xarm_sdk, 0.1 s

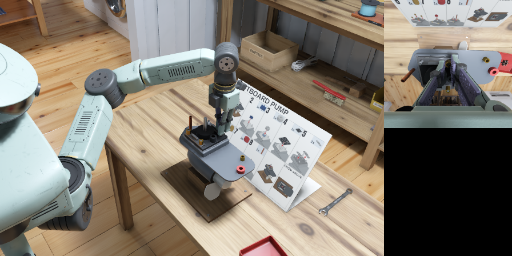R 758 32 262, 0 0 -100, 0 -100 0, 12. Base. Camera 112 -639 1008, 48 61 -63, 79 -61 0
arm.set_servo_cartesian([757.9, 31.8, 261.6, -179.9, -0.1, 0.0])
arm.set_gripper_position(83)
base.move(0.0, 0.0, 0.0)

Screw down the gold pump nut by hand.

arm.set_servo_cartesian([757.6, 31.7, 261.7, -179.9, -0.1, -15.5])
arm.set_gripper_position(190)
base.move(0.0, 0.2, 0.0)
